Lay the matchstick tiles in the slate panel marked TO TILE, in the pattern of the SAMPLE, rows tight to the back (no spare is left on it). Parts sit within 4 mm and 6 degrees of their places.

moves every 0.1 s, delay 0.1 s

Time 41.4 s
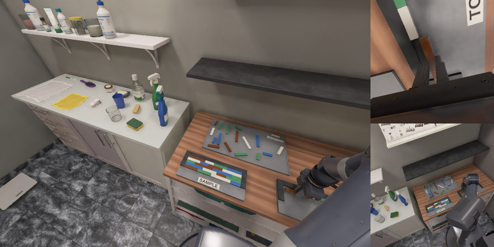C543 R632671314500600500463500407015e592546279

R499507501
R500502502
R501500503
hold
hold
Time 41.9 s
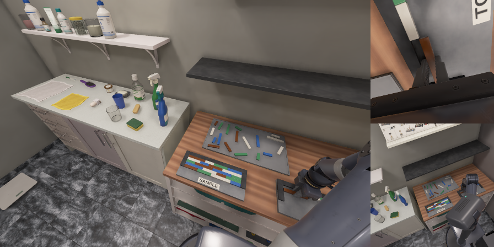C543 R632673315500600500463500407015e593548280

hold
R500500500500501500510
R500500500500501500507
hold
hold
R499496499
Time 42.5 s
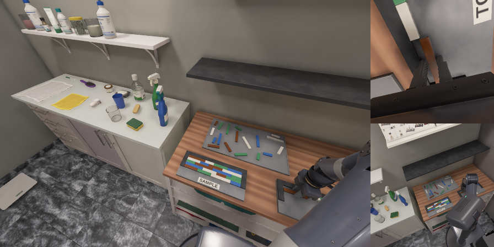C543 R632674315500600500462500408022e593548281

R499491499500499500500
R496490491
R490494478
R490501476
R494507487
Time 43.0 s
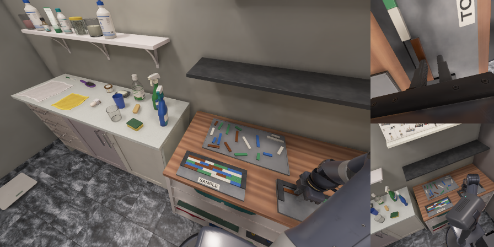C543 R630671309500600500463500407022e591545277

R500508501
R505504512
R506501514
hold
hold
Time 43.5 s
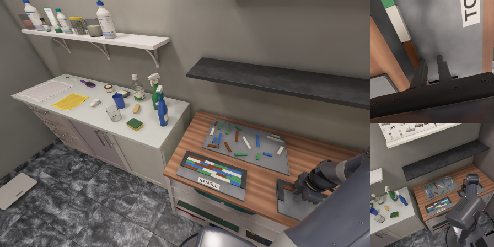C543 R631673311500600500463500407021e592546279

hold
R498494494
R495488492500501499500
R490487508500506499500
R485489530500512500500
R483491545500516500500
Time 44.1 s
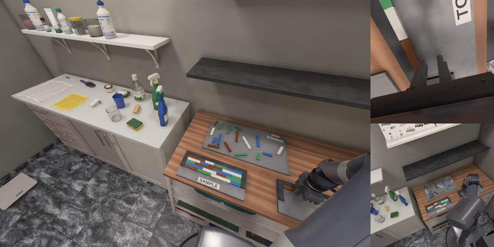C543 R628670312501600500459501409022e589544278

R483493549500518500500
R482494551500518500500
R481495550501518501500
R481495551501518501500
R482496551501519500500
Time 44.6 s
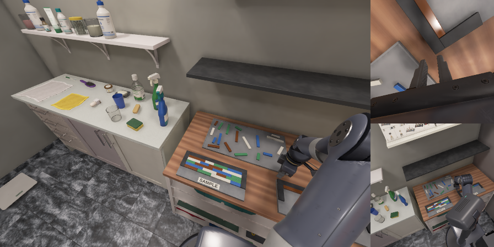C543 R619666337500600500433500426022e583548289

R482498550500519500500
R482499550500518500500
R482501550501518500500
R481501551501519500500
R482502550501518500500
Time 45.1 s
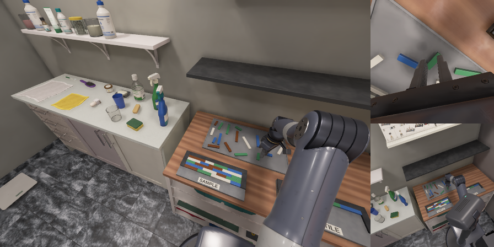C543 R609665365500600500412500453022e579557303

R482504550501518500500
R484506545501516500500
R486506538501514500500
R492503522501509500500
R498500506
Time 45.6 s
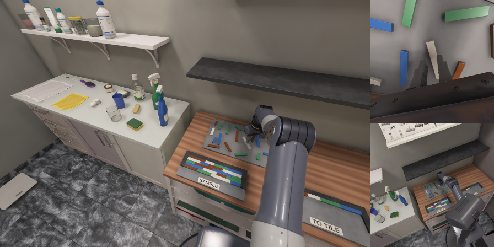C543 R600668391500600500401500483022e575574318

hold
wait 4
R501499499
hold
hold
hold
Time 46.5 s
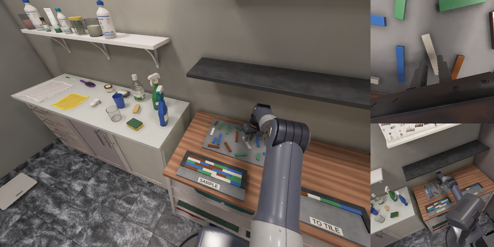C543 R599668392500600500401500486022e575576318

R500507499
R500514499500500501500
R500517499
R500513499
hold
R500501499
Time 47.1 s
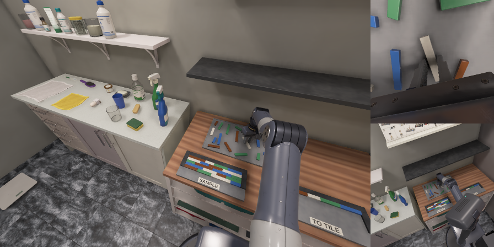C543 R599674392499600500401499486022e575579320

R500499499
hold
R500499499500500500478
hold
hold
hold
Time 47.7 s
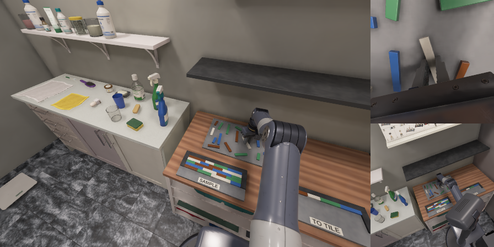C543 R599675392499600500401499486016e575579320

R500498499
R500491499
R502484497500499500500
R512484484500495500500
R523487469500491500500
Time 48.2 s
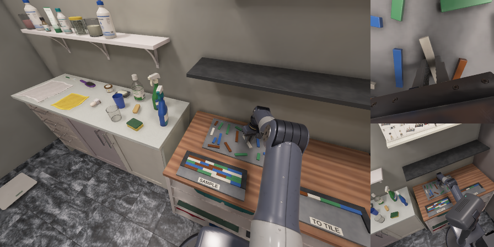C543 R600671391499600500401499484015e575577319

R531489459500489500500
R532492457500488500500
R533493456500487500500
R533494456500487500500
R534494455499487500500
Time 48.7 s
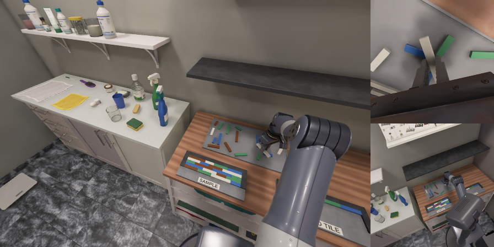C543 R617666370499600501407500463015e582564307

R533495455499487500500
R533496455500487500500
R533497456500487500500
R533498456500487499500
R533499455500487499500
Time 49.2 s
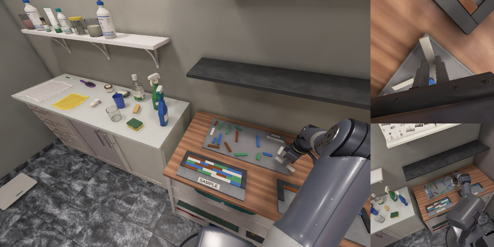C543 R635665346499600500419500441015e591557295

R533499455500487500500
R532500457499487500500
R533501456499487500500
R533501456500488499500
R532502456500488499500
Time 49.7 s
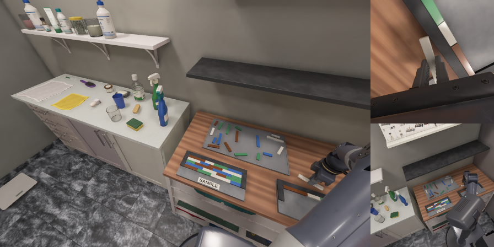C543 R653665322499600500436500423015e600554283

R532503456500487500500
R532504457500487500500
R533505456500487500500
R529506461500488500500
R525506467500490499500
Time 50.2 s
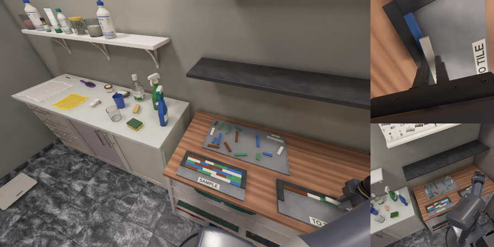C543 R671668299499600501456500410015e610557272

R515504480500494499500
hold
hold
hold
hold
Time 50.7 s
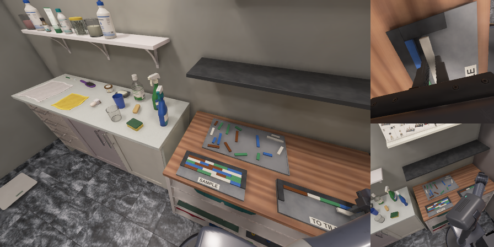C543 R677669292500600501463501407015e614560267

hold
R498499500
hold
hold
R499499500
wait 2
R499505500
R499510500
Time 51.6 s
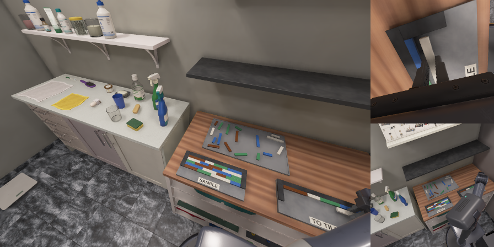C543 R676669293500600501462501407015e614559268

R500510500
R501506500
R502503499
hold
R501499499
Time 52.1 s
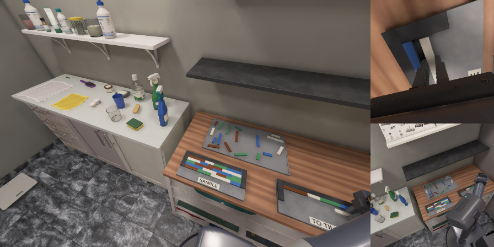C543 R677673293500600501462500407015e616562268

hold
hold
R500500499500500500510
R500500499500500500507
hold
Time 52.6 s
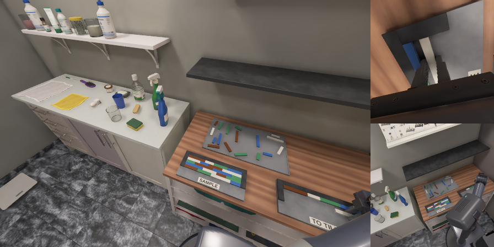C543 R677674292500600501462500407023e616562268

R499499500
R499498500
R499493501
R497489498
R492491486
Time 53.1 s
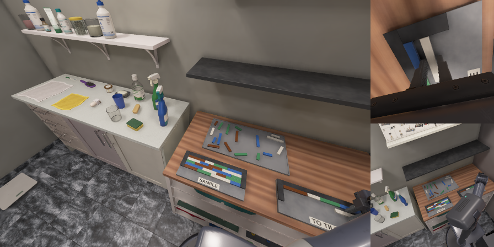C543 R677672292500600501462501407022e615562268

R487498475
R491504481
R497508494
R503507507
R506502513
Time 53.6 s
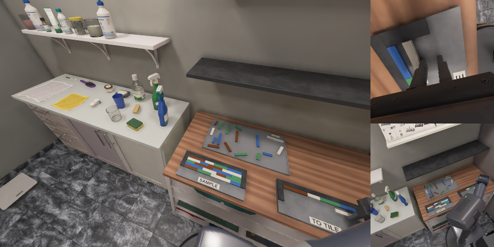C543 R674673286500600501462501407022e614558264

R505500510
R502500504
hold
hold
R497494494
R493488491
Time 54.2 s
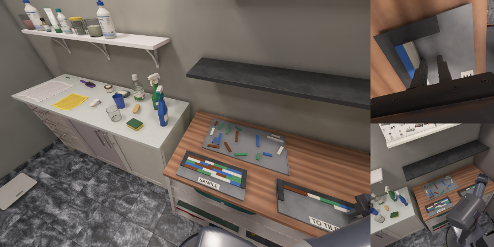C543 R676673289500600500463500407021e615560267

R482487503500503500500
R471491521500507500500
R465494532500509500500
R461494535500509500500
R460495535500509500500
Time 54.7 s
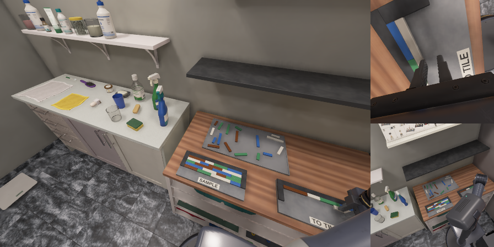C543 R665668295500600501455500411022e607553269

R461495535500510500500
R461496535500510500500
R461496535500510500500
R461496535500509500500
R461497535501509501500
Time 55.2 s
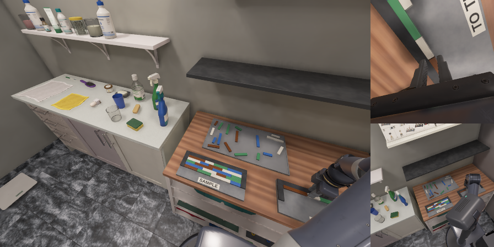C543 R643666314500600500439500421022e595548278

R460498536501510501500
R462498535500510500500
R461498536500510500500
R460498535500509500500
R461499535500509500500
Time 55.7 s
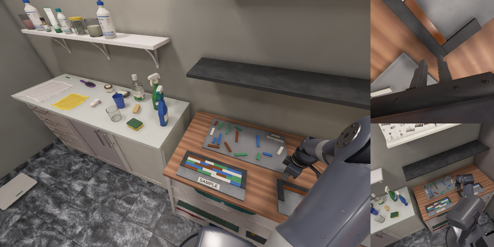C543 R622665334500600500426500433022e585547287

R461500535501510501500
R461500536501510501500
R461500536501510500500
R461501534500509500500
R460501535500509500500
